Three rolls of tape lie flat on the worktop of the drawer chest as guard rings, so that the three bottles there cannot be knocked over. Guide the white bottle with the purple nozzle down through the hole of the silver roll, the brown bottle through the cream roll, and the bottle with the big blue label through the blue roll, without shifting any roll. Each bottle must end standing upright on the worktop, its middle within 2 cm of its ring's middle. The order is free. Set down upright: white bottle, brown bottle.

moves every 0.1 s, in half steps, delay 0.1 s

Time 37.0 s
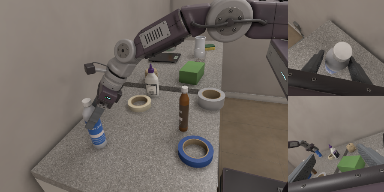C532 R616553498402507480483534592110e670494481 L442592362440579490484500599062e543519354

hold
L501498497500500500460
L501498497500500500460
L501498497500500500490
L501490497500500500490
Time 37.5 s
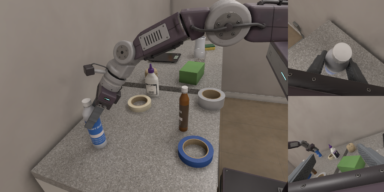C532 R616553498402507480483534592110e670494481 L442592362439579490484500599048e542521354

L501474497500500500490
L501454497
L502444499
L504452499
L502474499
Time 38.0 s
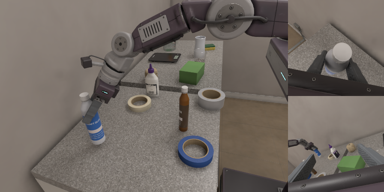C532 R616553498402507480483534592110e670494481 L442585362440579490484500599048e543516354

hold
hold
hold
hold
hold
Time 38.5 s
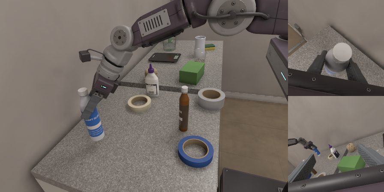C532 R616553498402507480483534592110e670494481 L442582362440579490484500599048e543515354

L504494494
L504494494
hold
hold
L506482498
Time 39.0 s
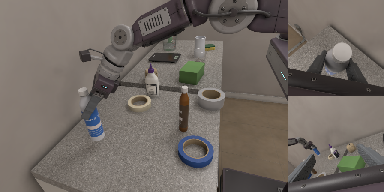C532 R616553498402507480483534592110e670494481 L442582362440579490484500599048e544514353

L511468496
L525458493500496500500
L543456489500494500500
L563462486500490500500
L579474482500488500500
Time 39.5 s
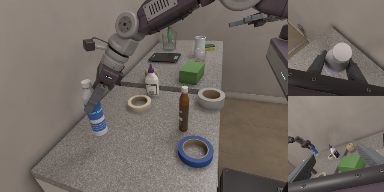C532 R616553498402507480483534592110e670494481 L448574361439579488481500598048e547503353

L589486481499486498500
L591494480499484498500
L592500479499480498500
L594504479501480497500
L598504477501478497500
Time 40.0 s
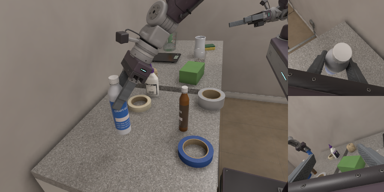C532 R616553498402507480483534592110e670494481 L471572356442579480468500595048e559483353

L604504475499476498500
L609504473500474500500
L611504472500474500500
L609504473499474498500
L607504474499476498500
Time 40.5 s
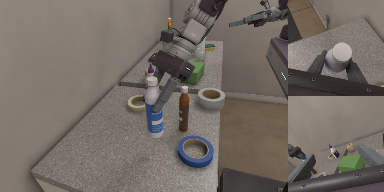C532 R616553498402507480483534592110e670494481 L498573350447579469449499586048e572473354

L604506475499478498500
L596508476499482498500
L582516479499486498500
L566524482499488498500
L545534488
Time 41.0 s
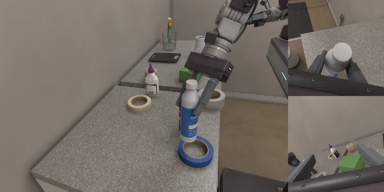C532 R617553498402507480483534592110e670494481 L522575345453579461436500577048e582467354

L523542494
L509548495
L501548497
L501540497500500500500
L502530499
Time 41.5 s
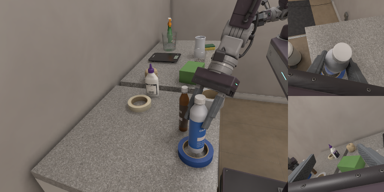C532 R616553498402507480483534592110e670494481 L527587344454579459434500575048e576472360

L502522499
L499516498500500500534
L501508497
L501502497
hold
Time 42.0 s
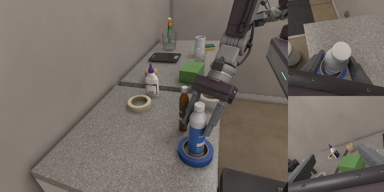C532 R616553498402507480483534592110e670494481 L527592344454579459434500575077e571477363

hold
hold
hold
hold
L497500497
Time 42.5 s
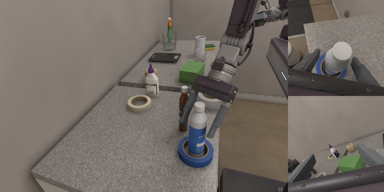C532 R616553498402507480483534592110e670494481 L527592344454579459434500575082e571477363

hold
L497502499
hold
hold
L508486504
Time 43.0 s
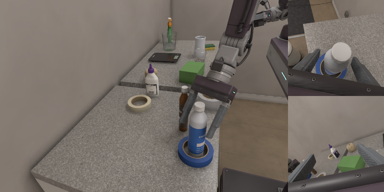C532 R616553498402507480483534592110e670494481 L526592344454579459434500575082e571477363

L517470511
L530450523
L541434530500502500486
L550424533500508500500
L555420533500514500500
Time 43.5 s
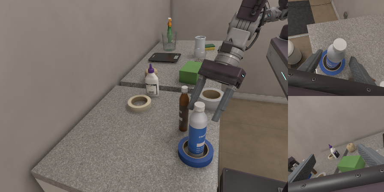C532 R616553498402507480483534592110e670494481 L534580350453579460435500576068e581470362

L557420528499518498500
R499498496 L558424524499520498500
L549440523499518498500
L534460524499514498500
L512488532499512498500
